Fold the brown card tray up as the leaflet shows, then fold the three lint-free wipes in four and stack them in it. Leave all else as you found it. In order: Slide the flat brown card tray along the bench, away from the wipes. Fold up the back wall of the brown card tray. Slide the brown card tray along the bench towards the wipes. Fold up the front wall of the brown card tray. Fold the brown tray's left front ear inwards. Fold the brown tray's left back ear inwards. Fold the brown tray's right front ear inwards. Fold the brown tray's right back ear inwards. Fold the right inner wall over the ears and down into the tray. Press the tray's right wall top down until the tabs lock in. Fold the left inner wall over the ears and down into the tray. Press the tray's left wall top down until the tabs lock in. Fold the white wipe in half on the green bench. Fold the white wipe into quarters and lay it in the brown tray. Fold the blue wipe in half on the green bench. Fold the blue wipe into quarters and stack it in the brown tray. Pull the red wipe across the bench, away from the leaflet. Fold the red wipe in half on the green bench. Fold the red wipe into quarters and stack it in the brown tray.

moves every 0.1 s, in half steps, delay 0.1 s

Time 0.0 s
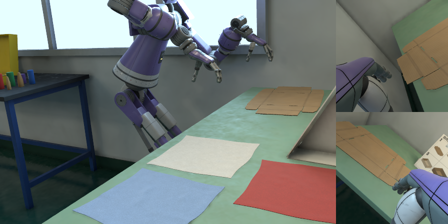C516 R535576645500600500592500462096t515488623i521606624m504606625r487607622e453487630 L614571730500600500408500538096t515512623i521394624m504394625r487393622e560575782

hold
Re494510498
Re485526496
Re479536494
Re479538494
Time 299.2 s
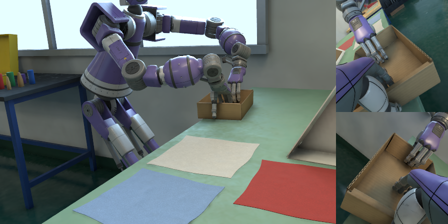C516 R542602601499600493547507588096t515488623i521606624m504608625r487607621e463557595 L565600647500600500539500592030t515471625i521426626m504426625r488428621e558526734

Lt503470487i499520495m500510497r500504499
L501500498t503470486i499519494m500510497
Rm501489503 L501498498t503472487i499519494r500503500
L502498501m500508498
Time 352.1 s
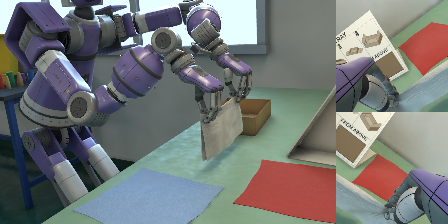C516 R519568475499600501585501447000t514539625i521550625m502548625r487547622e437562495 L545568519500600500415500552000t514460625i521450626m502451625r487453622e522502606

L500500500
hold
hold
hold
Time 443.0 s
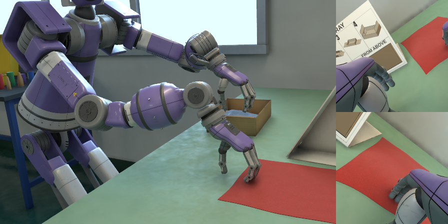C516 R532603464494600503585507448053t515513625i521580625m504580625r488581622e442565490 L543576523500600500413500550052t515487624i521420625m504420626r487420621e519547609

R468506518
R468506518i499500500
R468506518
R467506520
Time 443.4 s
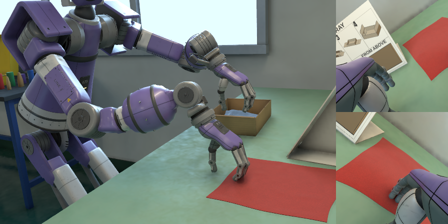C516 R526603468494600503585507448053t515513625i521580625m504581625r488581622e436570491 L543576523500600500413500550052t515487624i521420625m504420626r487420621e519547609

R467506520
R468504518
R468504518
R470506519i501500500
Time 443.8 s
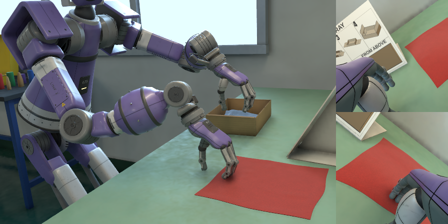C516 R520603472494600503585507448053t515513625i520580625m504581625r488581622e430574491 L543576523500600500413500550052t515487624i521420625m504420626r487420621e519547609

R469506520
R467504520m501499500
R468506518
R468506518
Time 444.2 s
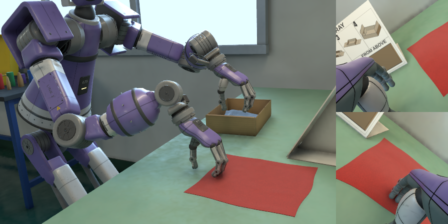C516 R513603476494600504585507448053t515513625i521581625m504580625r488581622e423577492 L543576523500600500413500550052t515487624i521420625m504420626r487420621e519547609

R469504520
R469506520
R470506519
R468506518i499499500m499500501
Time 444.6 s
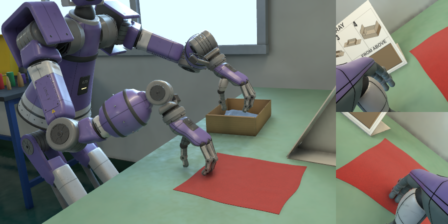C516 R508603479494600504585507448053t515513625i521581625m505580625r488581622e420579493 L543576523500600500413500550052t515487624i521420625m504420626r487420621e519547609

R468504518
R467506520
R468506518
R470506519
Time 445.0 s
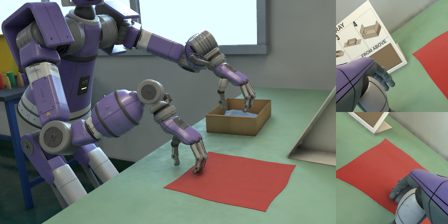C516 R502603483494600504585507448053t515513625i520580625m504580625r488581622e414581494 L543576523500600500413500550052t515487624i521420625m504420626r487420621e519547609

R475506516
R480504513
R485504508
hold
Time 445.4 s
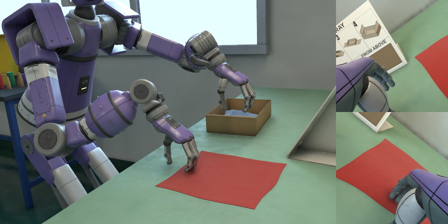C516 R497603486494600504585507448052t515513625i520580625m504580626r488581622e409583495 L543576523500600500413500550052t515487624i521420625m504420626r487420621e519547609

hold
Ri501500500m501500500
hold
R500498500
R501484498
R502470494
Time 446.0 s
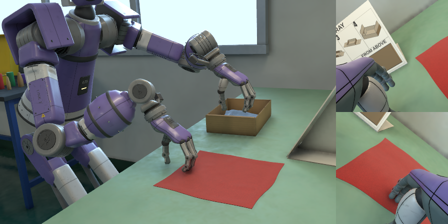C516 R496603486494600504585507448052t515513625i521580625m504580625r488581622e409583495 L543576523500600500413500550052t515487624i521420625m504420626r487420621e519547609

R501462488
R504464480501502498500m499500500 L498502491
R507474469499502498500 L496504476
R512482458 L493506459500502500500
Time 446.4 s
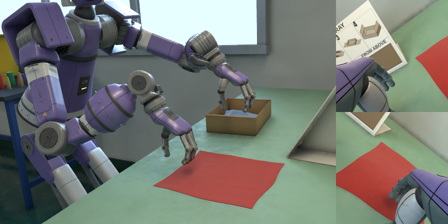C516 R496596484494600504585507448052t515513625i521580625m504580625r488581622e412581493 L543576522500600500413500550052t515487624i521420625m504420626r487420621e518548608

R515486446497502497500 L489510443
R519488439 L487516434500504500500
R521492433497502495500 L487524430e488498438
R523494432 L488528432
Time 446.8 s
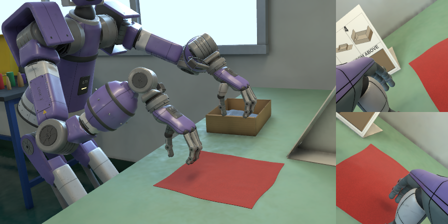C516 R499593474496600503584505447052t515513625i521580625m504580625r488581622e415578489 L541578512499600500414499551052t515487624i521420625m504420626r487420621e517548598

R520498435 L490532439501502498500
R522500438499502498500 L492536448501504498500
R524508438497502497500 L492540456498504499500
R523516440 L494542463498504499500
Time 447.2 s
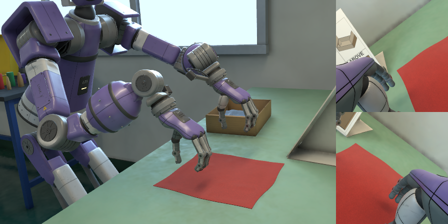C516 R504592460497600502584503446052t515513625i521580625m504580625r488581622e418574484 L539585499500600501415499553052t515487624i521420625m504420626r487420621e513548587

R522522444499500498500 L494544469
R516530459499502496500 L496546476
R509536476 L499550483
R503538490 L499548489
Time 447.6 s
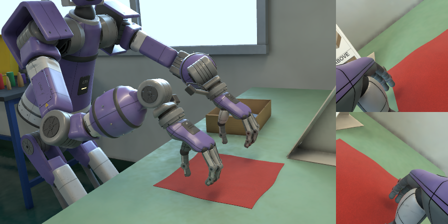C516 R509596448499600501584502445052t515513625i521580625m504580625r488581622e421571482 L538594492500600500416500554052t515487624i521420625m504420626r487420621e509551581

R501536496 L500542494
R501526498 L499528496
L501512498500502500500
L500502500
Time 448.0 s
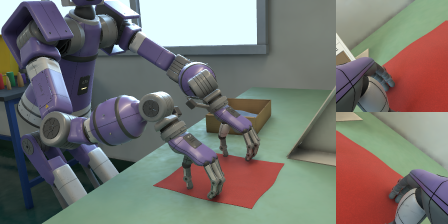C516 R509603447500600501583501445052t515513625i521580625m504580625r488581622e420572483 L538603490500600500416500554052t515487624i521420625m504420626r487420621e507554579

hold
hold
Rm501501500 L500502500
R499506502 L500504500
Rt501501499 L500506500
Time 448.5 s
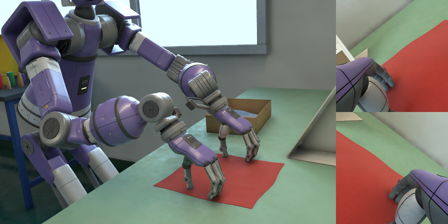C516 R509603447500600500583500445052t515513625i521580625m504580625r488581622e420573483 L538603490500600500417500555052t515487624i521420625m504420626r487420621e507554579

Rm500501501 L500508500
R500506500t501501500 L500510500
L500510500
R498508499
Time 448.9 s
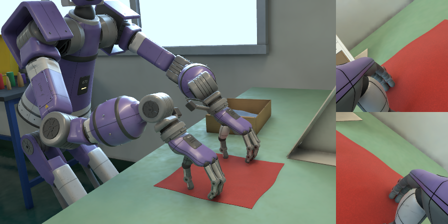C516 R509603447500600500583500445051t515514624i521580625m504580625r488581622e420573484 L538604490501600500417500555052t515487624i521420625m504420625r487420621e506554579

hold
Rm500502501 Lt500499500
hold
Rt499499500
Rm499502501 Lt499499500
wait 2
Rt500505500i500495500m500496500r500495500 L500508500t500494500i500505500m500504500r500505500
Rm500495500 Lt500495500m500505500
Ri500495500r500495500 Lt500495500i500505500r500505500
Rt500504500i500495500m500496500r500495500 Lt500496500i500505500m500504500r500505500
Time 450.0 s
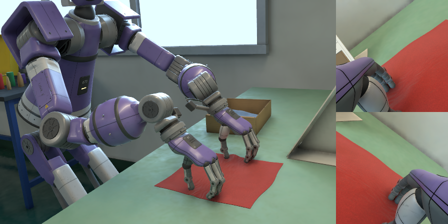C516 R509603447500600500583500445045t515516624i521576625m504577625r488576622e420573483 L538604490500600500417500555045t515484624i521423625m504424625r487424621e506554579

Rt500504500i500495500m500496500r500495500 Lt500496500i500505500m500504500r500505500
Rt500504500i500495500m500496500r500494500 Lt501496500i500505500m500504500r500505500
Rt500505500i500495500m500496500r500494500 Lt501496500i500505500m500504500r500505500
Rt500505500i500495500m500496501r500494500 Lt501495500i500505500m500504500r500505500
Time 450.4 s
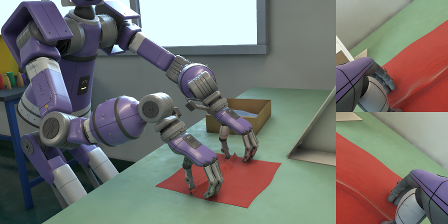C516 R509603447500600500583500445038t515518624i521571625m504572625r488570622e420573483 L538603490500600500417500555037t515481624i521428625m504428625r487430621e506554579

Rt500505500i500495500m500496501r500494500 Li500505500m500504500r500505500
Rt500505500i500495500m500496500r500494500 L501510502t500495500i500505500m500504501r500505500
R499508502t500505500i500495500m500495500r500494500 Lt500495500i500505500m500504501r500505500
Rt500505500i500495500m500495500r500494500 Lt500495500i500505500m500504500r500505500
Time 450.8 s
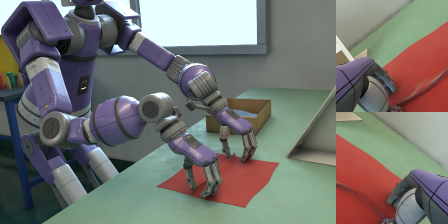C516 R509603447500600500583500445028t515523625i521565625m504566625r488562622e420573483 L538603490500600500417500555028t515476624i521434625m504434625r487436621e506554579

Rt500506500i500495500m500496500r500494500 Lt500495500i500505500m500505500r500505500
Rt500506500i500494500m500495500r500494500 L500508500t500495500i500505500m500505500r500505500
Rt500506500i500494500m500495500r500494500 Lt500494500i500505500m500505500r500505500
Rt500507500i500494500m500495500r500494500 Lt500494500i500505500m500505500r500505500
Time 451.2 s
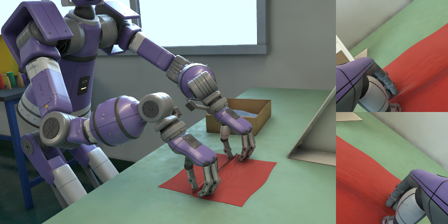C516 R509603447500600501583500445018t514527625i521559626m504560625r487554622e420573483 L538603490500600500417500555016t515471625i521440625m504440625r487443622e506554579

Rt500507499i500493499m500495500r500494499 L501510502t500494500i500505500m500505500r500505500
Rt500507499i500493499m500495500r500495499 Lt500494500i500505500m500505500r500505500
Rt500507500i500494499m500495500 L501508502t500494500i500506500m500505500r500505500
Ri499495499m500496500 Lt500494499i500506499m500505500r500505500
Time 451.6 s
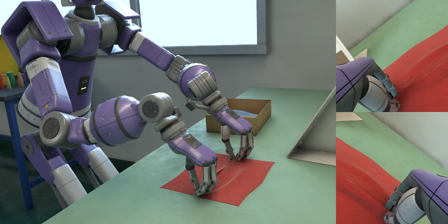C516 R509603447500600501583500445003t515534624i522552626m504554625r487547621e420573483 L538603490500600500417500555004t515465625i521446626m504446625r487449622e506554579

Rt500501500i499495499m500495500 L502510501t500493499i500506498m500505500
Rm500494500 Lt500496499m500505500
R498508499t501510497m500498498 Lt500490497i499505498m500502499
R498508499t503525492i499490496m501496497 Lt502477491i498513495m501505497
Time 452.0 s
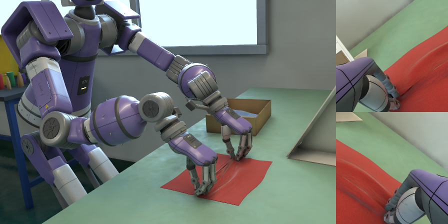C516 R509603447500600501583500445001t514533625i521549625m504550626r487547621e420573483 L538603490500600500417500555000t515464625i521449625m504451626r487453622e506554579

Rt505537484i498483492m501493495 L501508502t504465483i498520491m501508495
Rt505540481i498480490m501489494 Lt505463481i498522489m501509494
hold
L502508501m501509495
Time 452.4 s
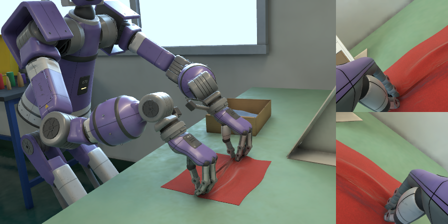C516 R509603447500600501583500445000t514536625i521550626m504552626r487547621e420573483 L538603490500600500417500555000t515462624i521449626m504450625r487453622e506554579

hold
Ri498478489 L500510500
hold
hold
L500508500
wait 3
R500506500 L500510500
hold
R501508498
hold
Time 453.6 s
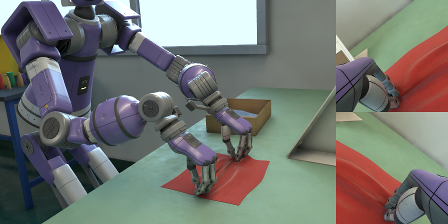C516 R509603447500600501583500445000t515536625i522550626m504552626r487547621e420573483 L538603490500600500417500555000t516462624i522449626m505450625r487453622e506554579

L500508500
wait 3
R498500499 L500502500
R498492499 L500494500
R500480500 L502480501
R500468500 L502468501
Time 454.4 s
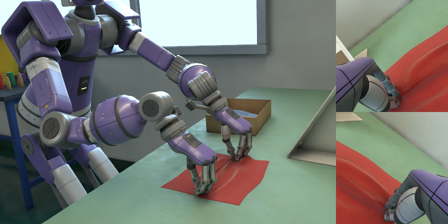C516 R509603447500600501583501445000t515537625i522551626m504552626r487547621e420572483 L538603490500600500417500555000t516461624i522449626m505450625r487453622e506554579

R500462500 L500462500
R500462500 L500462500
R500462500 L500460500
R500460500 L500460500
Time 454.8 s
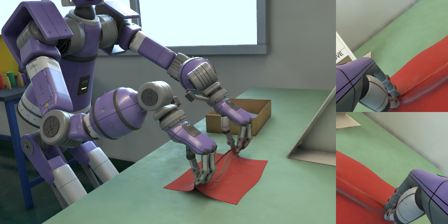C516 R509595447500600501583500445000t515537625i522551626m504552626r487547621e421571482 L538596490500600500417500555000t516461624i522449626m505450625r487453622e508552579

R502460501 L500460500
R502460501 L499460502
R501458502500498500500 L501458504
R503458505 L503458505500498500500
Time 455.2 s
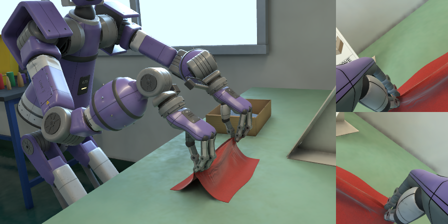C516 R509587447500600501583500445000t515537625i522551626m504552626r487547621e423568480 L538587490500600500417500555000t516461624i522449626m505450625r487453622e510549579

R504460507 L504460507e513478504
R506460508 L504460507
R506464510 L506464510
R506468510 L505466512
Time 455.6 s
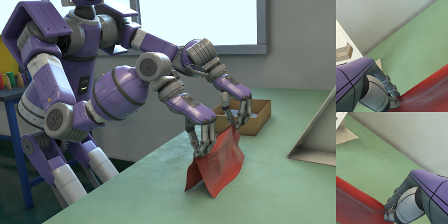C516 R510578448500600501584500446000t515537625i522551626m504552626r487547621e426565478 L539579492500600500416500554000t516461624i522449626m505450625r487453622e512545580

R509472513499498502500 L506472514
R512474518 L507476519500498500500
R514478523500498500500 L512478524
R515478527 L515478529500498500500
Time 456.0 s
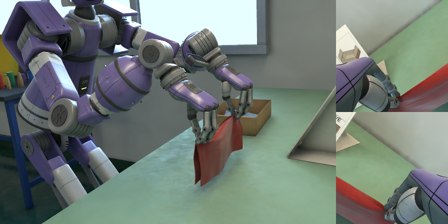C516 R512572452499600500584501446000t514537625i522551626m504552626r487547621e430562478 L540572495500600500416500554000t516461624i522449626m505450625r487453622e514543583

R519482530500498500500 L517480534
R520486531 L516486532500498500500
R518490526 L515490527
R513494520 L511494522
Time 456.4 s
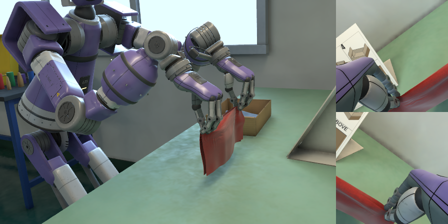C516 R516568457500600500585501447000t514537625i522551626m504552626r487547621e434561479 L543569501500600500415500553000t516461624i522449626m505450625r487453622e516542587

R506496510
L501500504
L500500500
hold
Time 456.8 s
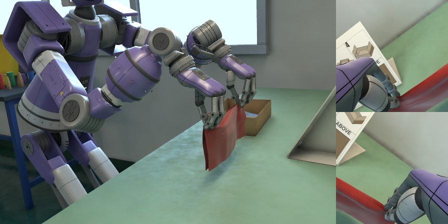C516 R517567460499600500585501447000t514537625i522551626m504552626r487547621e436561480 L544568504500600500415500553000t516461624i522449626m505450625r487453622e517542589

R500500500500498500500
hold
hold
hold
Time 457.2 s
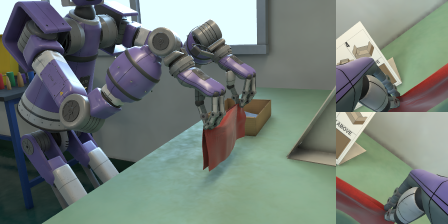C516 R517567460500600500585501448000t514537625i522551626m504552626r487547621e436561480 L545568504500600500415500553000t516461624i522449626m505450625r487453622e517542589

hold
hold
hold
hold
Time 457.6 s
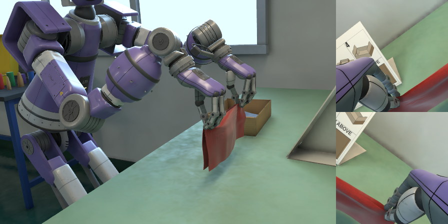C516 R517567460500600500585501448000t514537625i522551626m504552626r487547621e436561480 L545568504500600500415500553000t516461624i522449626m505450625r487453622e517542589

hold
hold
R498508501 L497506503
R493516504499500498500 L493514504499500498500
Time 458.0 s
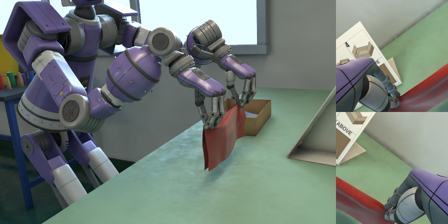C516 R517567460500600500585501448000t514537625i522551626m504552626r487547621e436561480 L544568504500600500415500553000t516461624i522449626m505450625r487453622e517542589

R488524507497500495500 L488524507497500495500
R485528508496500493500 L485528510496500493500
R482532512496500493500 L482530514494500492500
R480534513494500492500 L480532513494500492500e496522528
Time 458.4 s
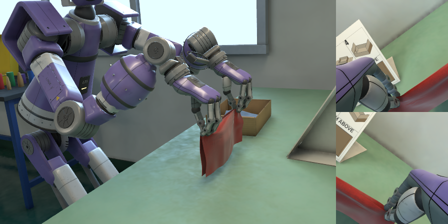C516 R515572461503600498585496448000t514537625i522551626m504552626r487547621e431565481 L542573506504600498415505553000t516461624i522449626m505450625r487453622e516546592

R477534514494500490500 L477534514494500490500
R477532514495500488500 L475532514494500490500
R475532516493500488500 L475532516493500490500
R475532516493500490500 L475530516493500488500
